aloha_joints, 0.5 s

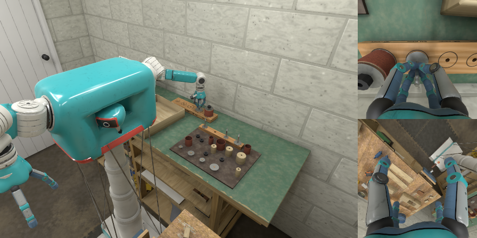R joints 85 105 -59 127 115 -101 -43, 298 -379 454, 1 -9 -100, 2 100 -9, 126, tips 0 -73 123, 72 0 123, 0 72 123, -72 0 123. L joints -49 45 43 85 65 -79 -4, -15 737 68, 0 0 -100, -72 -69 0, 3, tips 0 8 123, 8 0 123, 0 -9 123, -8 0 123. Torso joints 626. Base. Camera 775 -360 901, -55 61 -58, 75 66 -1
[-0.851, 0.779, 0.758, 1.484, 1.131, -1.381, -0.070, 0.02, 0.000, 0.008, 0.123, 0.008, 0.000, 0.123, 0.000, -0.009, 0.123, -0.008, 0.000, 0.123, 1.479, 1.826, -1.031, 2.224, 2.014, -1.758, -0.757, 1.00, 0.000, -0.073, 0.123, 0.072, 0.000, 0.123, 0.000, 0.072, 0.123, -0.072, 0.000, 0.123, 0.626, 0.000, 0.000, 0.000]

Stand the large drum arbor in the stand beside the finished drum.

[-0.841, 0.776, 0.747, 1.469, 1.125, -1.370, -0.077, 0.00, 0.000, 0.005, 0.122, 0.006, 0.000, 0.122, 0.000, -0.006, 0.122, -0.006, 0.000, 0.122, 1.478, 1.826, -1.031, 2.224, 2.013, -1.758, -0.757, 1.00, 0.000, -0.073, 0.123, 0.072, 0.000, 0.123, 0.000, 0.072, 0.123, -0.072, 0.000, 0.123, 0.626, 0.000, 0.000, 0.000]
